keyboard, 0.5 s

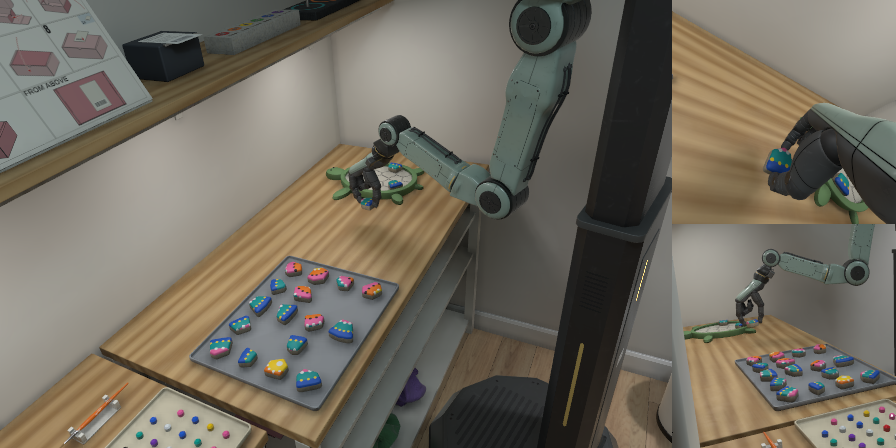R 22 807 1395, 6 99 -9, -70 10 71, 26, tips 19 25 148, 20 86 150, 8 54 76, -13 51 67. Base. Camera 893, -5 53 84, 100 9 0

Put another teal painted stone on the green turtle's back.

> d31 f4 w101 k2 e33 l1 x15
